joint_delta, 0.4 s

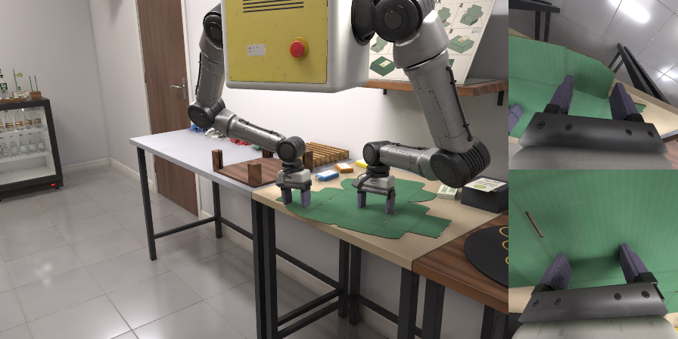R joints 19 21 -62 94 29 -86 60, 344 -79 15, -5 0 -100, 4 100 0, 80. L joints 27 42 -91 115 28 -69 80, 228 140 28, 0 -10 -99, 4 99 -10, 60. Torso joints 522. Base. Camera -901 -558 540, 76 58 -29, 60 -80 -4

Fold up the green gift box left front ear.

R497494498479505508495499 L489514508486513574477500 T499 B500500500
